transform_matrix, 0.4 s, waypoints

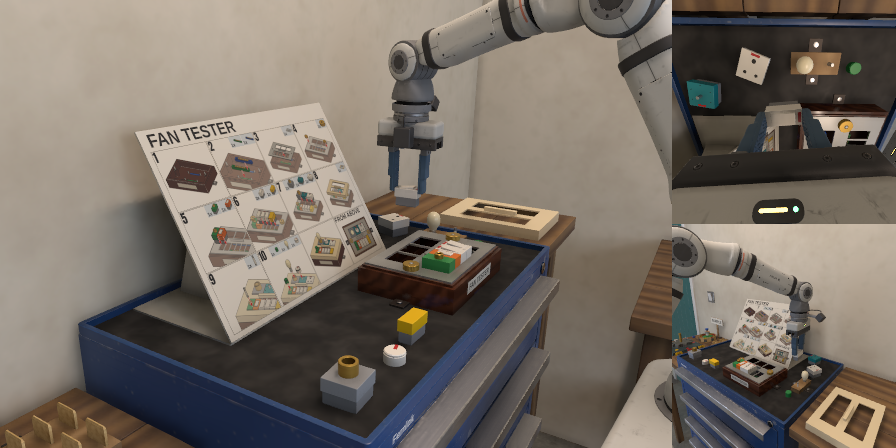R 613 -107 118, 1 0 -100, -98 -19 -1, 44. Camera 48 828 389, 59 -75 -30, -78 -62 1
matrix: 0.192 -0.981 0.006 0.613 -0.981 -0.192 0.001 -0.107 0.000 -0.006 -1.000 0.118; gripper: 0.044

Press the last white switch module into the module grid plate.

matrix: 0.327 -0.945 0.001 0.579 -0.945 -0.327 0.002 -0.103 -0.002 -0.002 -1.000 0.118; gripper: 0.035
